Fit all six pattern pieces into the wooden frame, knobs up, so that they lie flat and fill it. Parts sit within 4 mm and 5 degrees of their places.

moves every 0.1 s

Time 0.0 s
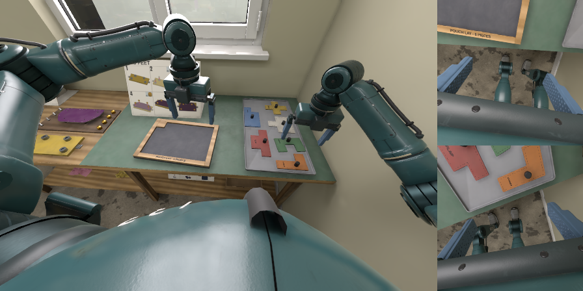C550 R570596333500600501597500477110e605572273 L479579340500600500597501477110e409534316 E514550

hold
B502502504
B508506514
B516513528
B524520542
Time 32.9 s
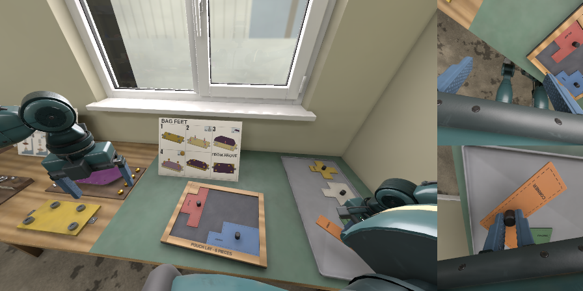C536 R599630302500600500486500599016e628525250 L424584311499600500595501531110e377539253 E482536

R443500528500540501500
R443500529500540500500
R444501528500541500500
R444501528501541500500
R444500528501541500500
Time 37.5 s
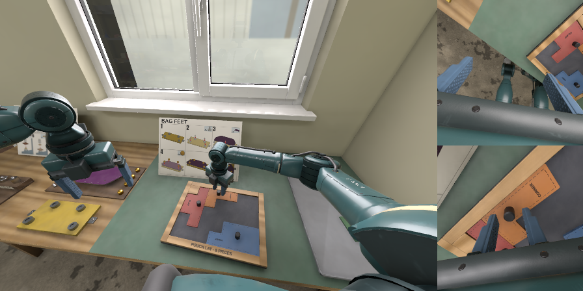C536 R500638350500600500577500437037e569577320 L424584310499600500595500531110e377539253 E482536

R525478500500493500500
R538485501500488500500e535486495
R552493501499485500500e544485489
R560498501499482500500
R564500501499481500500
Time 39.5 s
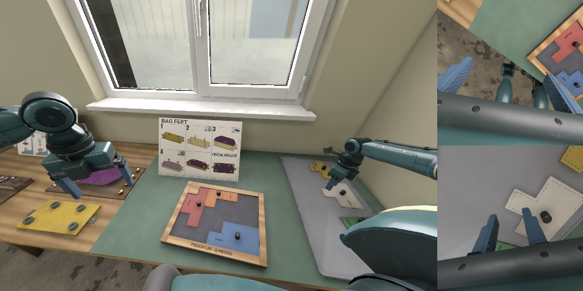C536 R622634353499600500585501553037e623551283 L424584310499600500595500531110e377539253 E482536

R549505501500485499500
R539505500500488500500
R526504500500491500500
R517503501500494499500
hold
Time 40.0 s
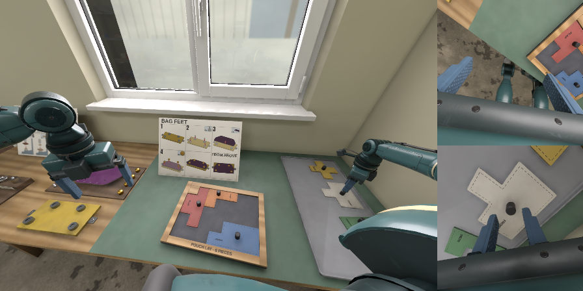C536 R640636353500600500573501569037e621554286 L424584310499600500595500531110e377539253 E482536

R503501500
hold
hold
R500503500501500500500
R500508499
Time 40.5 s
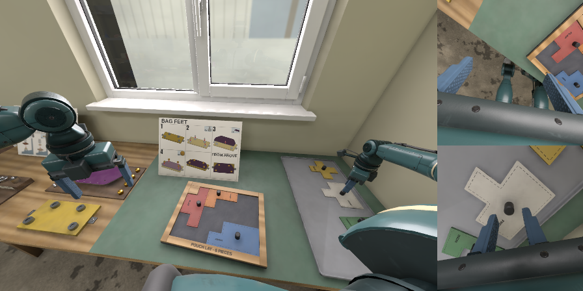C536 R641637353500600501572500569037e621554286 L424584310499600500595500531110e377539253 E482536

R500517499
R500522499e495507508
R500519500
R500512501
hold
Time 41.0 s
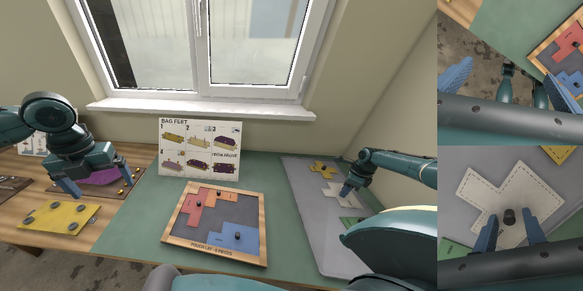C536 R641646353500600500572500569037e620557289 L424584311499600500595500531110e377539253 E482536

R500502500
hold
hold
R500500500500500500463
hold
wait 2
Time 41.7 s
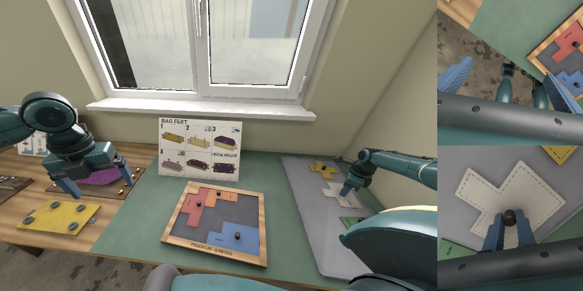C536 R641646353500600500572500569017e619558289 L424584310499600500595501531110e377539253 E482536

hold
hold
R500495500
R500487500
R497476500
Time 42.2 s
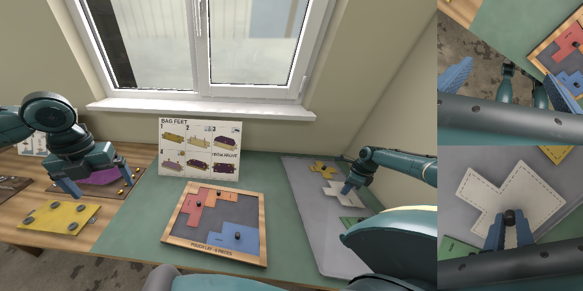C536 R641643353500600501572500569017e620557288 L424584310499600500595501531110e377539253 E482536

R491466498
R480465497
R467474494500501500500
R454487492
R444495491500501501500
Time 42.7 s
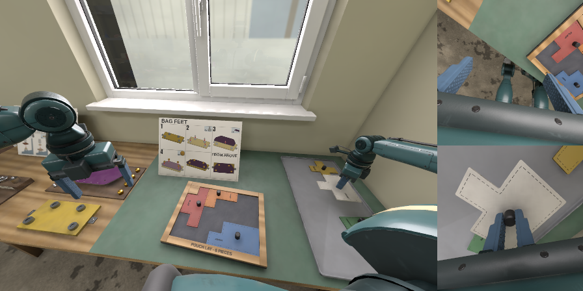C536 R625630350501600501573499569017e625548280 L424584311499600500595501531110e377539253 E482536

R437499490500501501500
R435500489
R435501488499502501500
R435501489
R435500489500501501500
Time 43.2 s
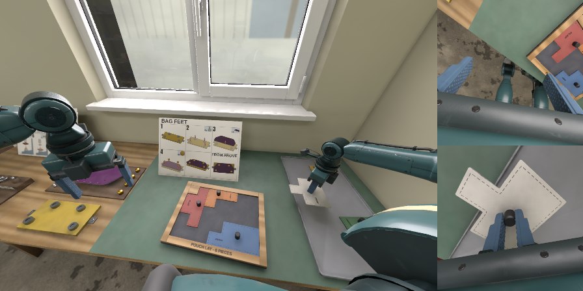C536 R592630344500600501574500567017e625548280 L424584310499600500595501531110e377539253 E482536

R435500489500501500500
R435500489500502500500
R435500490e485517525
R436500489500501501500e481516528
R435500489500501501500e476519531
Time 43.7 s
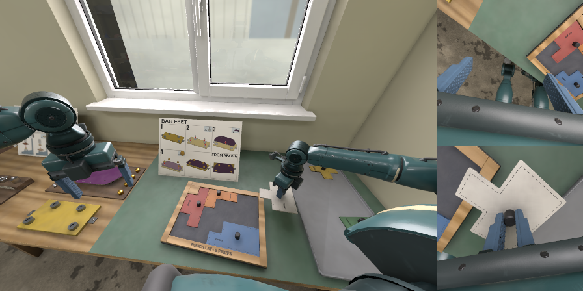C536 R561630339500600501576500565017e618556292 L424584311499600500595501531110e377539253 E482536

R437501489e473521531
R439500490500502501500e469520531
R447502491
R456506493
R468513494
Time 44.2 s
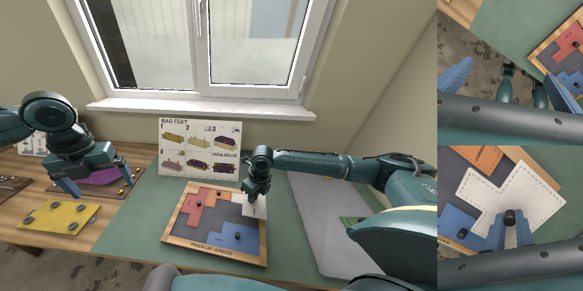C536 R532631334499600501577500564017e603566306 L424584311499600500595501531110e377539253 E482536

R479521496
R489523498
R496518499
R500509500
R501503500
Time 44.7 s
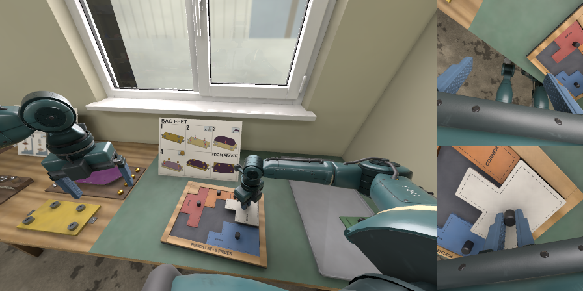C536 R526640333499600501577500564017e597572308 L424584310499600500595501531110e377539253 E482536

hold
R500500500
hold
R500501500500501499500
R501502500
R501504500500500499500
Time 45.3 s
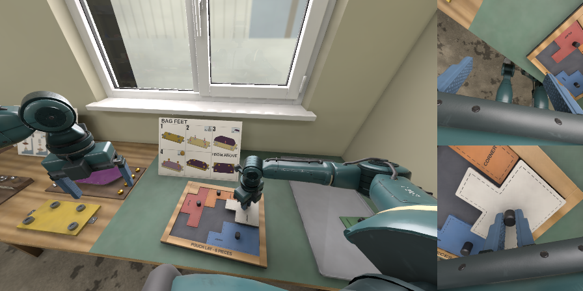C536 R527640333500600501578500563017e597572308 L424584310499600500595500531110e377539253 E482536

R501505500
R500506500
R500506500
R500504500
R501502500
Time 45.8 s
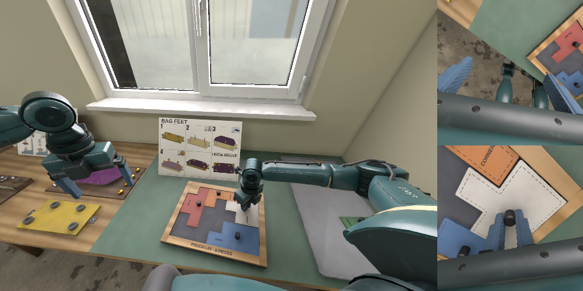C536 R527643333500600501577499563017e597573308 L424584310499600500595501531110e377539253 E482536

R501502501
R501502501
hold
hold
R500501500500500500521
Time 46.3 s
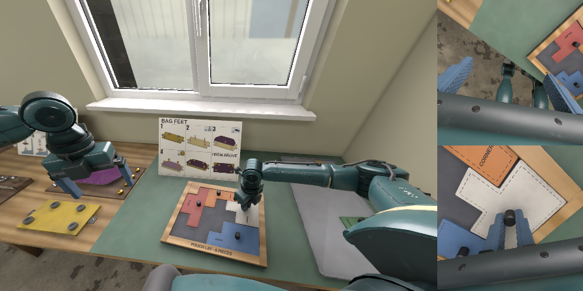C536 R527644333500600500577500563017e597573308 L424584311499600500595500531110e377539253 E482536

hold
hold
hold
hold
hold
R500496500
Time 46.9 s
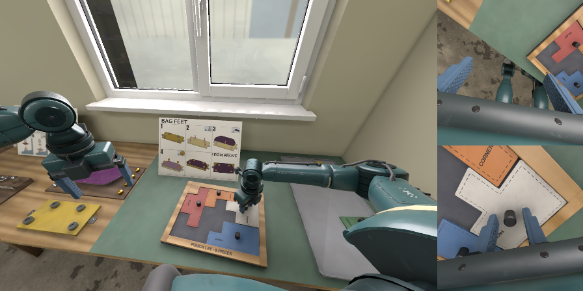C536 R527644333500600500577500563038e597573308 L424584310499600500595501531110e377539253 E482536

R500489500
R503481502500501500500
R508474505501502501500
R518474510502504502500
R529481515503507502500
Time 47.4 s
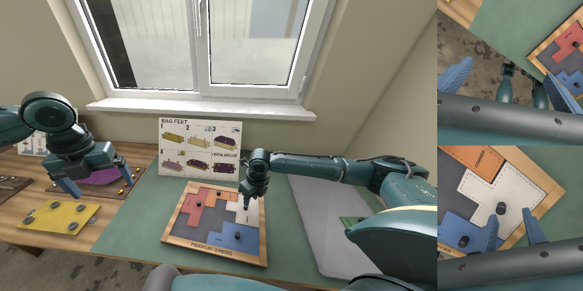C536 R532633336498600503580500560038e601569307 L424584311499600500595500531110e377539253 E482536

R541490521505510503500
R551497526506512504500
R557499529507514504500
R559500530508514504500
R559499531508514503500
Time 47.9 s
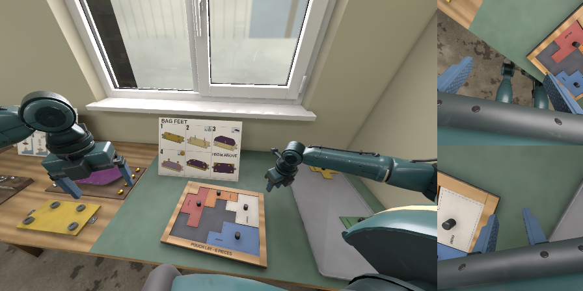C536 R556631349494599514591500542038e616559294 L424584310499600500595500531110e377539253 E482536

R558499531508514503500
R558500530509514503500
R559500530509514502500
R559499530509514501500
R559499531509514501500
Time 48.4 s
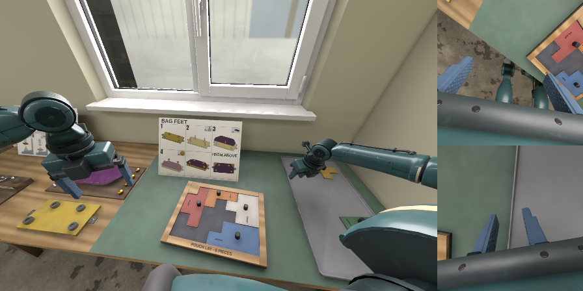C536 R590631366495595532599500516038e622553285 L424584310499600500595500531110e377539253 E482536

R558500530509514501500
R559501530509514500500
R559502529509514500500
R558504530509514500500e494507511
R556505530509514499500
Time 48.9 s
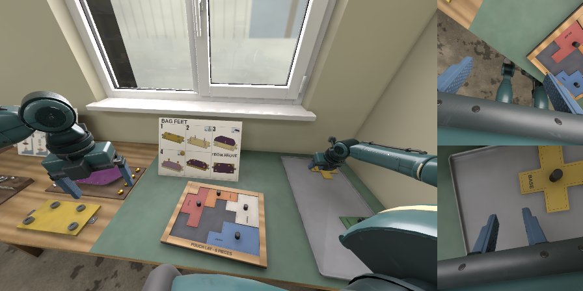C536 R621633382504589546600500490038e621555286 L424584311499600500595500531110e377539253 E482536

R554505529508513498500
R548506524507511498500
R539506520506509499500
R528506515504507499500
R517504511503505499500
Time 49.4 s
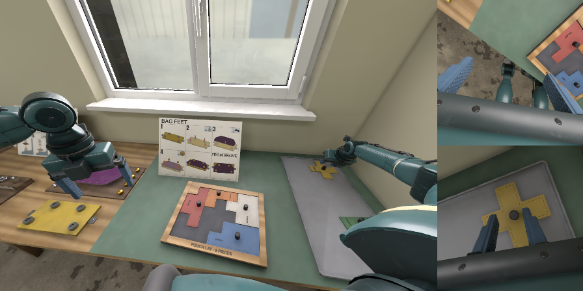C536 R641635392514584553597500475038e614563295 L424584310499600500595501531110e377539253 E482536

R508502506
R503501503
hold
hold
hold
R499503500
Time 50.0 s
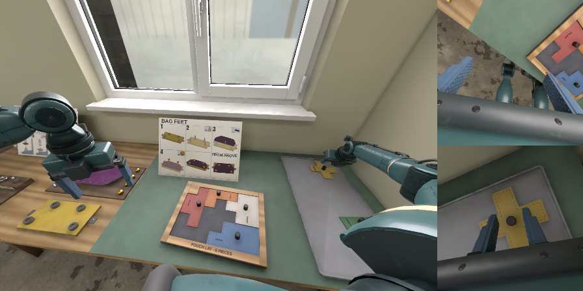C536 R643636394515583554596500473038e612565297 L424584311499600500595501531110e377539253 E482536

R498508500
R498517500
R498522500
R499519499
R500512500
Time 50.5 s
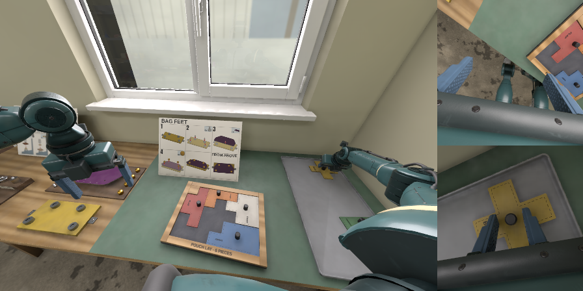C536 R642644394515583554596500473038e608569299 L424584310499600500595501531110e377539253 E482536

R500506500
R500502500500501500500
hold
hold
R500500500500500500462
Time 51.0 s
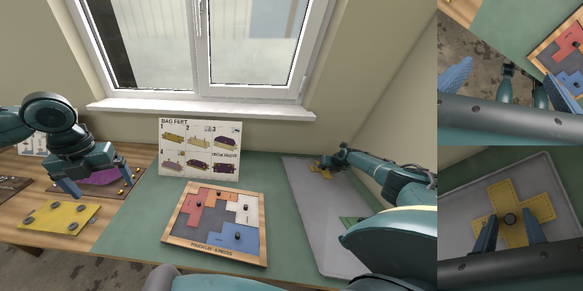C536 R642645394516583554596500472038e607570300 L424584311499600500595501531110e377539253 E482536

hold
hold
hold
hold
hold
R500499500
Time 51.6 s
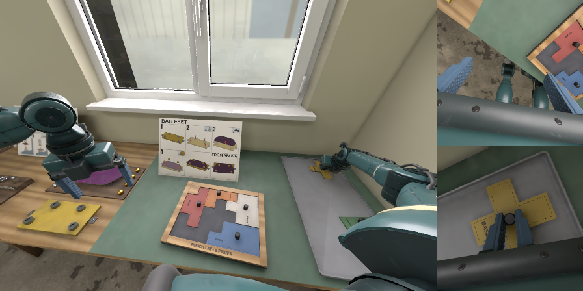C536 R642645394516583554596500472016e607570300 L424584310499600500595501531110e377539253 E482536

R500492500
R499482500
R495470498500498500500
R488463495500496500500
R476468489500493500500
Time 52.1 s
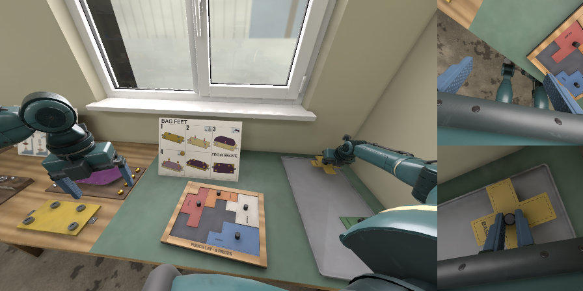C536 R639632392514583555597500475016e614563294 L424584310499600500595501531110e377539253 E482536

R463480483500489500500
R451492478500485500500
R444498475500483501500
R439501473499482501500
R438501473499482501500
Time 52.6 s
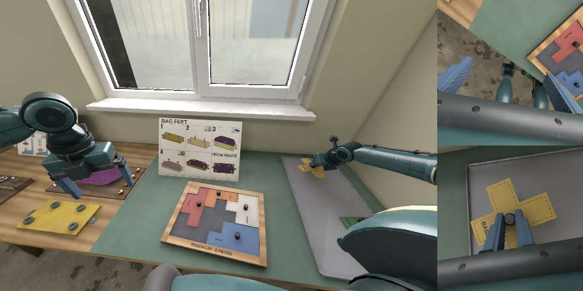C536 R612628380499583556600500503016e623552283 L424584311499600500595501531110e377539253 E482536

R438501473500481500500
R439501473500481500500
R438501473500482501500
R439501473499482501500
R439501473500482500500
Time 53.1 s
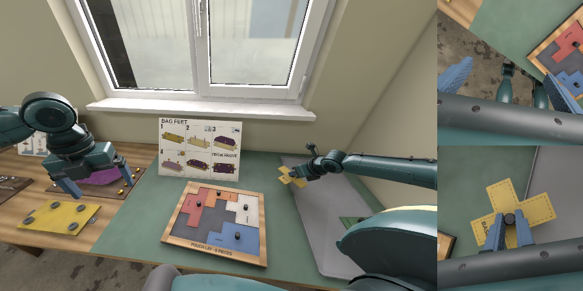C536 R581629366481583553594500534016e625548279 L424584311499600500595501531110e377539253 E482536

R439500473500481500500
R438501473500482501500
R440501473499482500500
R439500473500482500500e493513514
R440499473500482500500e491514516
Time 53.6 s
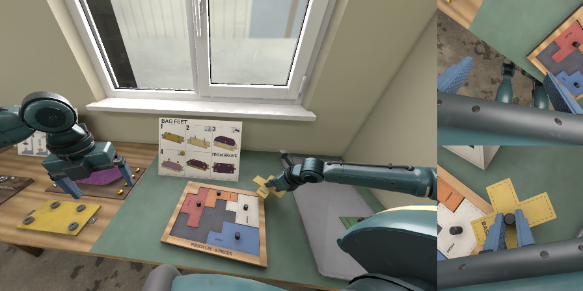C536 R549629351465583544578499563016e623553283 L424584310499600500595501531110e377539253 E482536

R440500473500482501500e488516519
R440501472499482500500
R440500472500482500500
R440500473500482500500
R442500473500483501500
